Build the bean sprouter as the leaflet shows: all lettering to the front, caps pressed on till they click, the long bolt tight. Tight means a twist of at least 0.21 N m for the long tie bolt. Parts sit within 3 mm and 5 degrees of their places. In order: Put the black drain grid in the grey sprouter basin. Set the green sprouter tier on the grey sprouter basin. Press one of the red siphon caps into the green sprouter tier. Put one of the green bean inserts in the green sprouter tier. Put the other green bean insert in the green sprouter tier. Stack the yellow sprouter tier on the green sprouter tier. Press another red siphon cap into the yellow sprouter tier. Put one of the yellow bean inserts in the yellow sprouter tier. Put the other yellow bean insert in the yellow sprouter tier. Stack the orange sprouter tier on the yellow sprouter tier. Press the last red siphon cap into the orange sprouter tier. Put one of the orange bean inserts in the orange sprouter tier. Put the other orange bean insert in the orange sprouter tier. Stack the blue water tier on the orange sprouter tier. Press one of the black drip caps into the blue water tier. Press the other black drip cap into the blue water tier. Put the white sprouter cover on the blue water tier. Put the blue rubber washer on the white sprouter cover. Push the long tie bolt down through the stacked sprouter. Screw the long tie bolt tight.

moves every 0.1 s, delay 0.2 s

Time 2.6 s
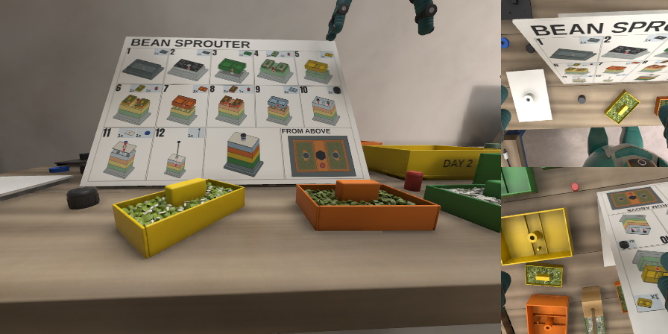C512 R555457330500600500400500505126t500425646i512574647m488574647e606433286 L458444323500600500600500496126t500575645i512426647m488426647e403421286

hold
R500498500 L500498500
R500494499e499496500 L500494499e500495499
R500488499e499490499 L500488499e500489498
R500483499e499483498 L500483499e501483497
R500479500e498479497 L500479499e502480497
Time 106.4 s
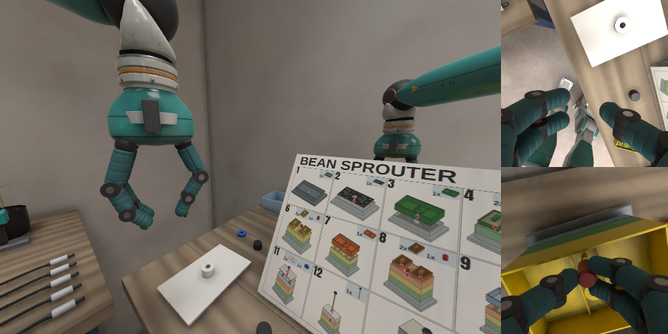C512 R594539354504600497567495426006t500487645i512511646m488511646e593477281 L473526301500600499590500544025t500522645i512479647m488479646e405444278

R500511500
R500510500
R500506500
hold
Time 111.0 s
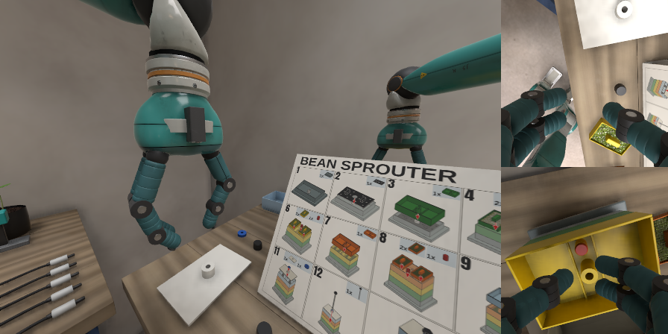C512 R593530351503600498567496426018t500482645i512517646m488517646e598471278 L485529294499600499575501566031t500525645i512476647m488477646e416444282

R497453473500500501500 L529515486500480500500
R497457473500500501500 L528516485500480500500
R498472475 L528518485500481500500
R498483480500500501500 L528518486500481499500
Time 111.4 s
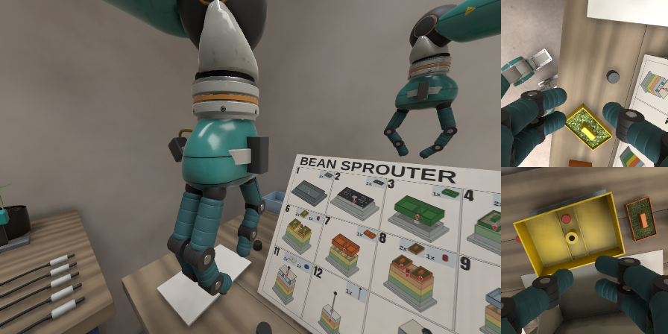C512 R592511342502600499567498426018t500482645i512517646m488517646e610461269 L496535289500600499555501583031t500525645i512476647m488476646e430444286

R499492489 L527518487500480499500
L527519487500480500500
R500500500 L527520487500480500500
L526520487500480500500
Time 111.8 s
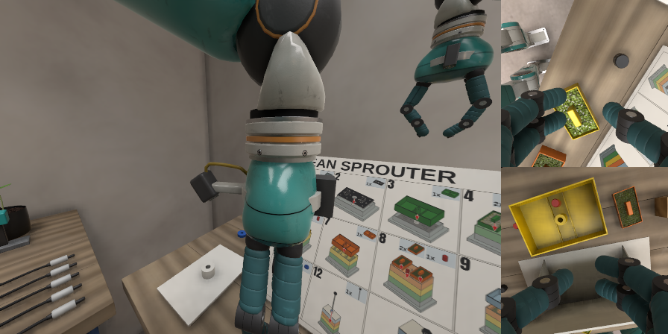C512 R591500332501600500567500426018t500482645i512517646m488517646e615457263 L510544282500600499525501597031t500525645i512476647m488476646e444449289

L525520487500481500500
L522520488501483500500
L517518492501486499500
L511513495500490499500e515506498
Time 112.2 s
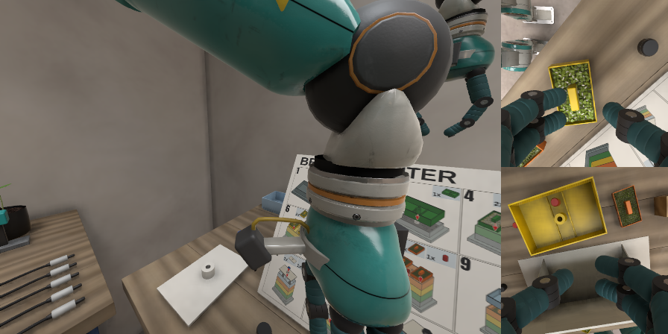C512 R591499332500600499567499426018t500482645i512517646m488517646e615457263 L521552276499600499496501600031t500525645i512476647m488476646e458454289

L505507498500495500500
L501502499500498500500
hold
hold
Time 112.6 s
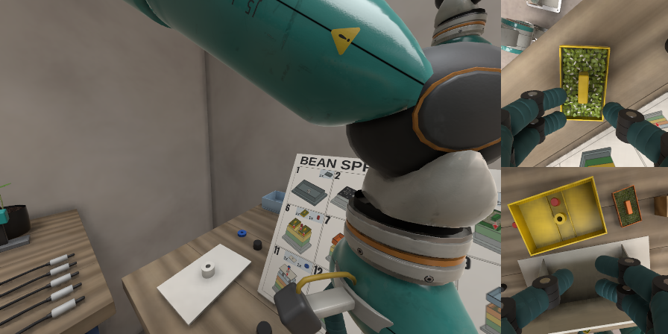C512 R591499332500600499567499426018t500482645i512517646m488517646e615457263 L526558274499600500481500598031t500525645i512476647m488476646e466457288

L500506500
L499511499500501500500
L499514499
L500514500t500497500i500505500m500504500
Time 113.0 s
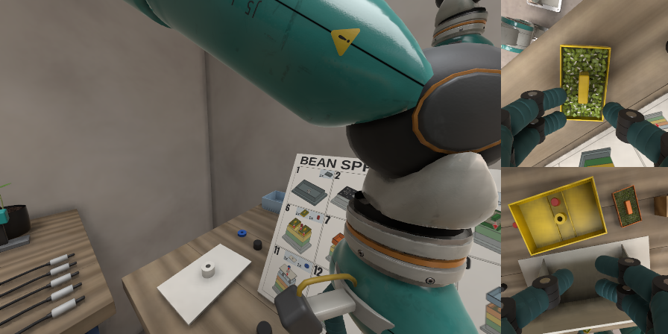C512 R591499332500600499567499426018t500482645i512517646m488517646e615457263 L526559274499600500480500598031t500525645i512476647m488476646e466458288

L500515500t500496500m500505500
L500516500t500496500i500505500
L500515500t500496500i500506500m500505500
L500511500t500496500i500505500m500505500
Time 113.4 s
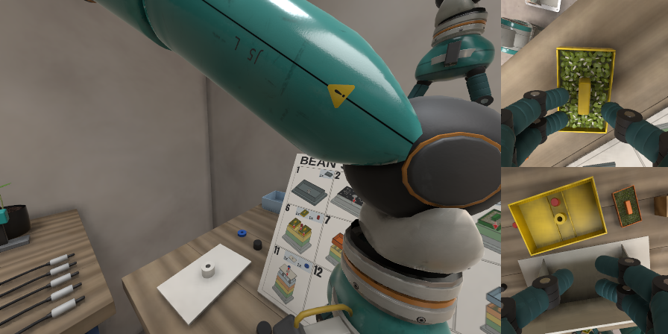C512 R591499332500600499567499426018t500482645i512517646m488517646e615457263 L526565273499600500481500598026t500523645i512480647m488479646e467462288

L500506500t500496500i500506500m500505500
L500502500t500496501i500506500m500505500
Lt500496501m500505500
Lt500496500i500506500m500505500
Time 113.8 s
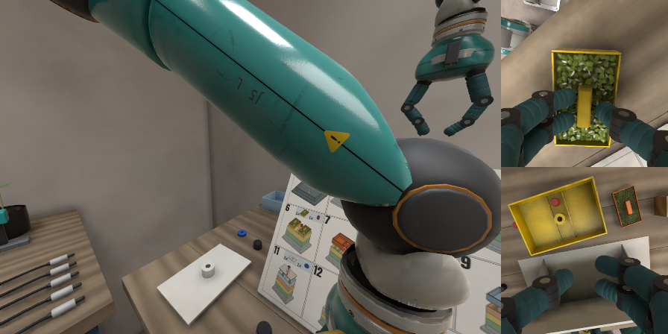C512 R591499332500600499567499426018t500482645i512517646m488517646e615457263 L526570273499600500481500598016t500518645i512485647m488485647e468465288

Lt500499500i500501500m500505500
Lt500496499i500503499m500502500
Lt500491497i500507497m500505498
Lt500486494i500511495m500508496
Lt500485493i500512495m500510495
Lt500485493i500512495m500511495
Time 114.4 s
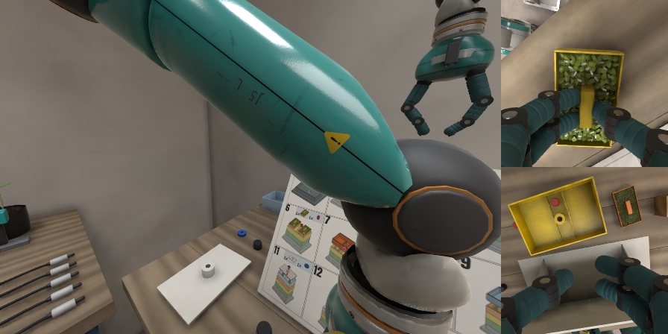C512 R591499332500600499567499426018t500482645i512517646m488517646e615457263 L526570273499600500481500598008t500514646i512489647m488489647e468465288

hold
hold
L500491503499503499500
L499481506499507499500
L497472511500512500500
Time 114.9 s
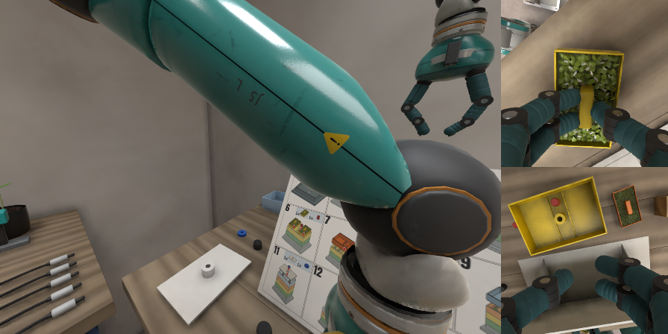C512 R591499332500600499567499426018t500482645i512517646m488517646e615457263 L526570273499600500481500598007t500513645i512490647m488490646e468465288

L496468515500517500500
L497465518500519500500
L496466519500519500500
L496466520500519500500
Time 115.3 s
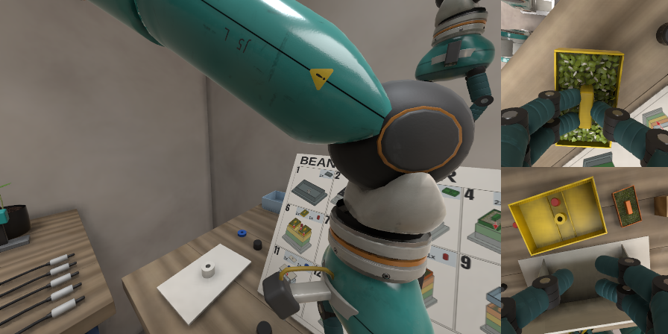C512 R591499332500600499567499426018t500482645i512517646m488517646e615457263 L525561277500600499494501600007t500513645i512490647m488490646e463459289

L496465520500520500500
L496465520500520500500
L496466521500519500500
L496466521500519501500
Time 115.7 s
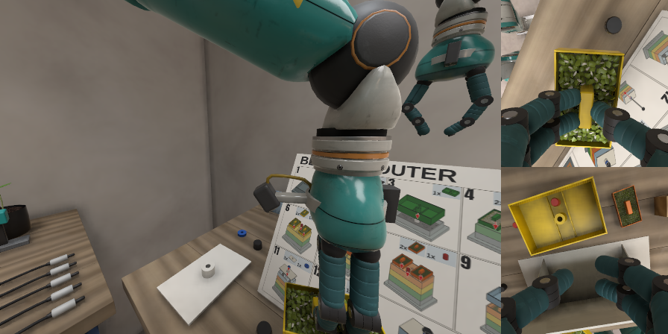C512 R591499332500600499567499426018t500482645i512517646m488517646e615457263 L523544286500600499526501596007t500513645i512490647m488490646e455453289

L496466521500520501500
L496467521500520500500
L496467522500519500500
L496467523501519500500
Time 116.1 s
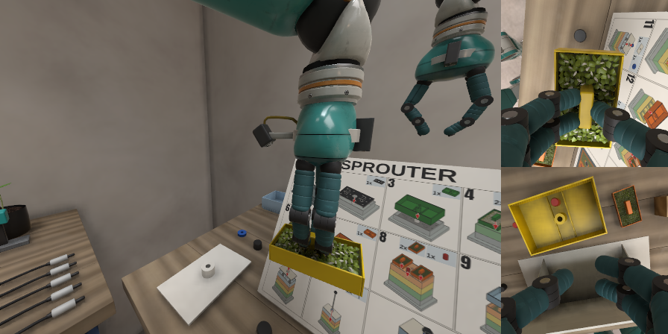C512 R591499332500600499567499426018t500482645i512517646m488517646e615457263 L522529295500600499553501585007t500513645i512490647m488490646e450448288

L496467523501520500500
L495468523500520500500
L495468523500519500500
L495469524500519500500
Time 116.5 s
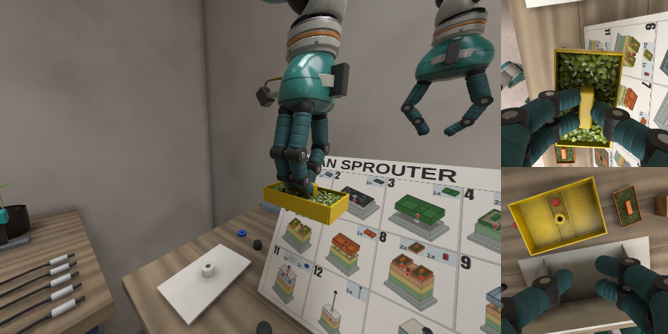C512 R591499332500600499567499426018t500482645i512517646m488517646e615457263 L520515305500600499575501566007t500513645i512490647m488490646e448445288

L495469525500520500500
L495471526500520500500
L495472528501519500500
L494475529501519501500
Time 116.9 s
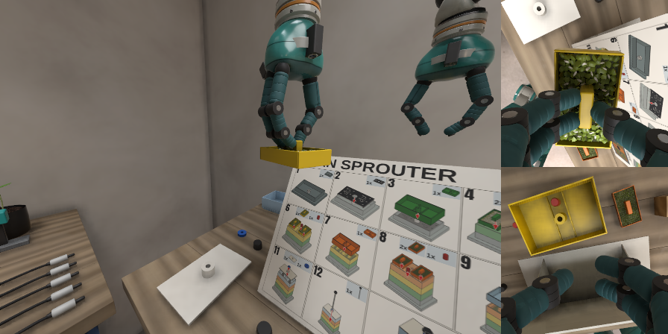C512 R591499332500600499567499426018t500482645i512517646m488517646e615457263 L518501315500600499591501542007t500513645i512490647m488490646e448443287

L495479529500518501500
L495487526500514500500
L496494520501511500500
L497498511501506500500
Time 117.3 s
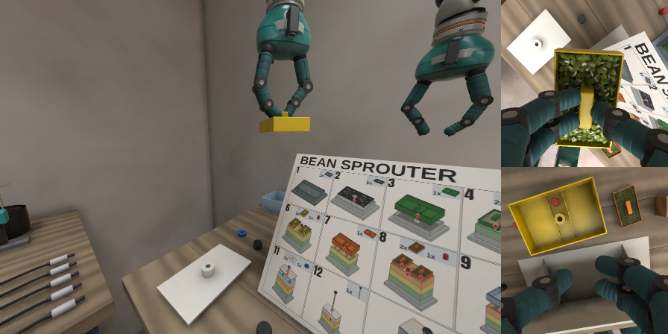C512 R591499332500600499567499426018t500482645i512517646m488517646e615457263 L516490327499600499599501515007t500513645i512490647m488490646e454442286

hold
hold
hold
hold
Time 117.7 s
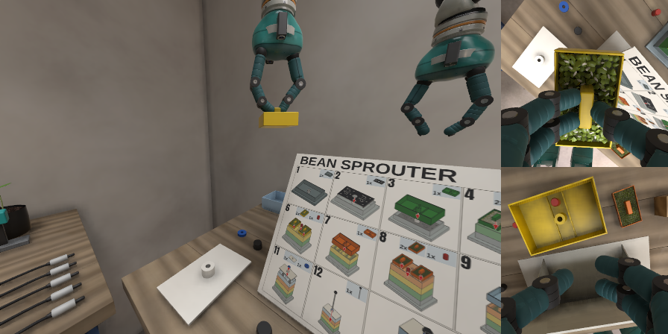C512 R591499332500600499567499426018t500482645i512517646m488517646e615457263 L514488333500600499600500505007t500513645i512490647m488490646e458443286

B503500494
B508501482
L501500501 B515502468
B520503456
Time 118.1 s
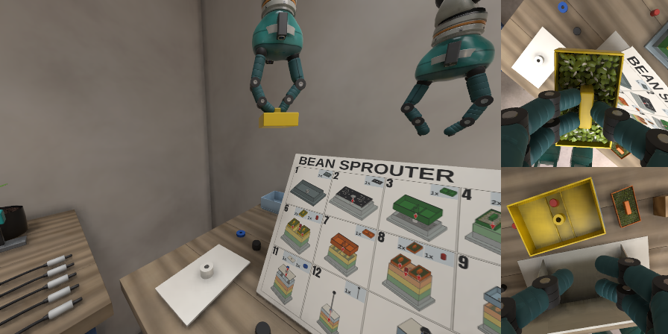C512 R591499332500600500567499426018t500482645i512517646m488517646e615457264 L514488333500600500600500505007t500513645i512490647m488490646e457443285

B525503446
B529502437
B532502430
B534503425
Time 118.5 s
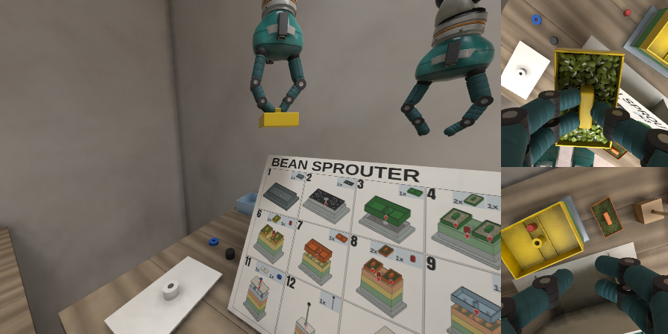C512 R591499332500600499567499426018t500482645i512517646m488517646e615457263 L515489333500600500600500505007t500513645i512490647m488490646e458443286

B535503424
B534503424
B533502427
B531502432
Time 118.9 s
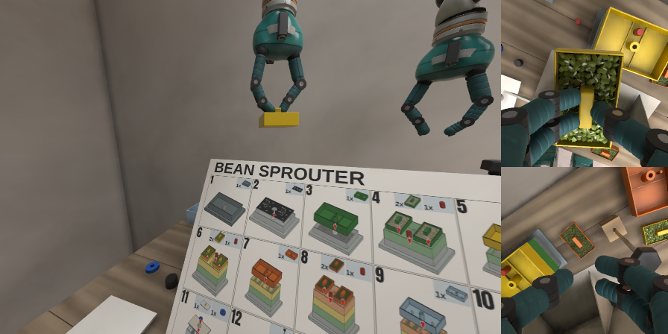C512 R591499332500600500567499426018t500482645i512517646m488517646e614457264 L515489333500600500600500505007t500513645i512490647m488490646e456443283

B527502440
B522502450
B518502461
B512502473
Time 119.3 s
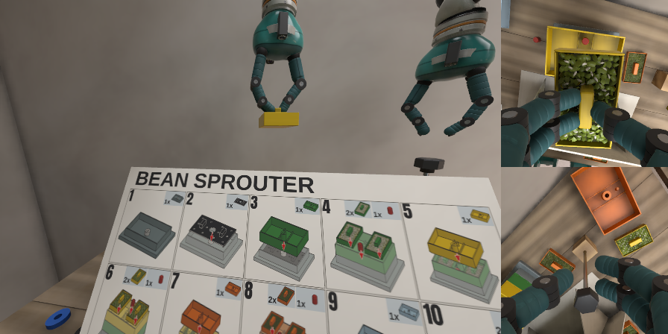C512 R591499332500600499567499426018t500482645i512517646m488517646e614457264 L515489333499600499600501505007t500513645i512490647m488490646e456443283

B506501486
hold
hold
hold
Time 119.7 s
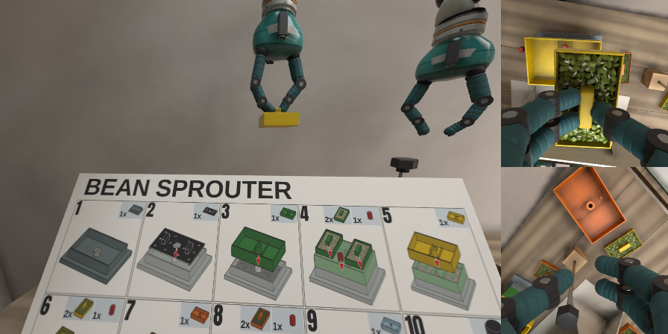C512 R591499332500600499567499426018t500482645i512517646m488517646e615457263 L515489333499600499600501505007t500513645i512490647m488490646e458443285

hold
hold
hold
hold
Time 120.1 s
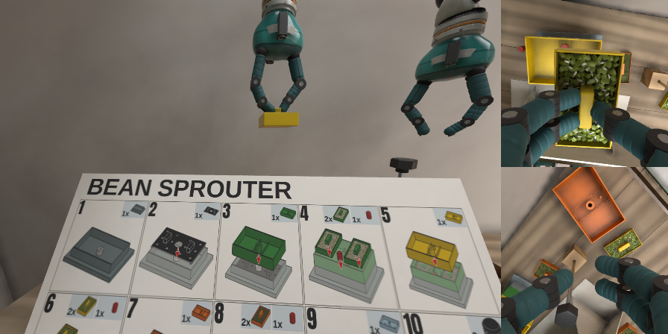C512 R591499332500600499567499426018t500482645i512517646m488517646e615457263 L515489333500600500600500505007t500513645i512490647m488490646e458443286

L500501500
L500511500
L500523499
L500535499
L500543500
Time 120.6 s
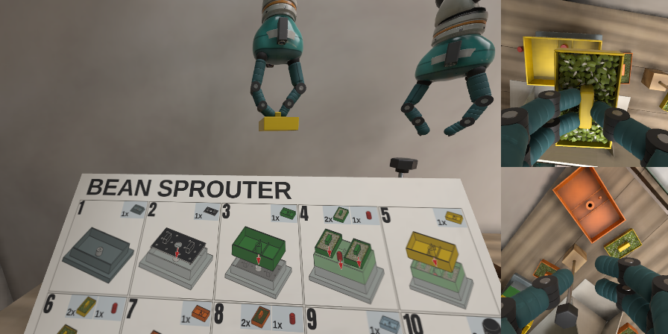C512 R591499332500600499567499426018t500482645i512517646m488517646e615457263 L515492333500600500600500505007t500513645i512490647m488490646e457444286

L500549500
L500551499
L500549499t500486495i500513495m500512495
L500545499501501500500
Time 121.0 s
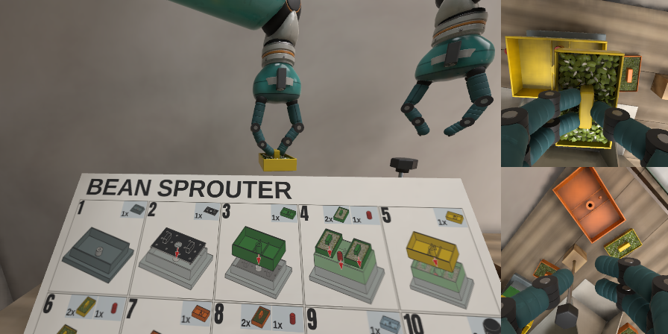C512 R591499332500600499567499426018t500482645i512517646m488517646e615457263 L515511333500600500600501505007t500513645i512490647m488490646e454452289

L500535499
L500525500
L500512500
L500504500
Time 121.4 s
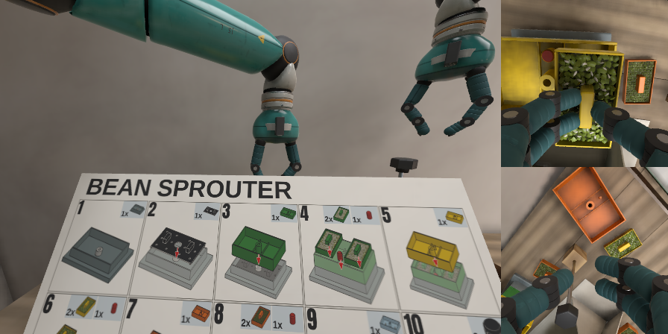C512 R591499332500600499567499426018t500482645i512517646m488517646e615457263 L515527332499600500600501504007t500514646i512490647m488490646e452462291

hold
hold
L500503500500499500500
L499506500
L499509500500499499500
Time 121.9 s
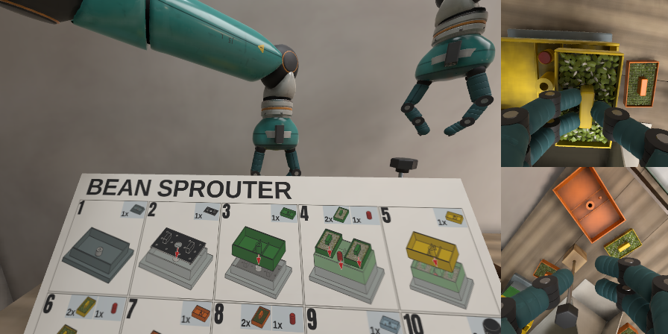C512 R591499332500600499567499426018t500482645i512517646m488517646e615457263 L515530332499600500600501504007t500514646i512490647m488490646e452463292

L499511500
L499516500
L500520500
L500519500
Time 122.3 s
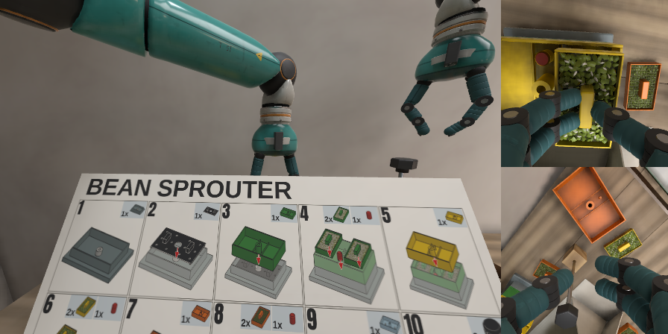C512 R591499332500600499567499426018t500482645i512517646m488517646e615457263 L514533332500600500600500506007t500514646i512490647m488490646e451465292

L500515500
L500511500
L500509500
L500506500
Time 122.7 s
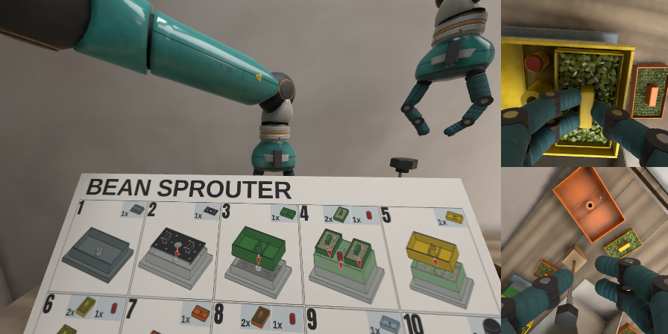C512 R591499332500600499567499426018t500482645i512517646m488517646e615457263 L514542332500600500600500506007t500514646i512490647m488490646e452470292

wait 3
Lt500489495i500509496m500509496
Lt500496499i500503499m500503499
Lt500501500i500499500m500499500
Lt500502500i500498500m500498500
Lt500503500i500497500m500497500
